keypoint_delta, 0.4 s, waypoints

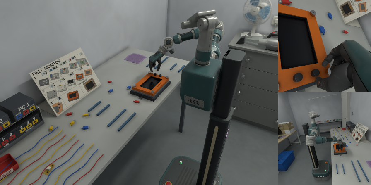R 101 820 1481, 1 100 0, -95 1 -31, 15, tips 15 26 124, 15 68 125, 6 44 75, -10 40 66, -21 39 60. Base. Camera 1715, -1 57 82, 100 2 0

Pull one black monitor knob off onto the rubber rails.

R502525497504501502496501500t500500500i500500500m500500500r500500500l501500500 B500500500
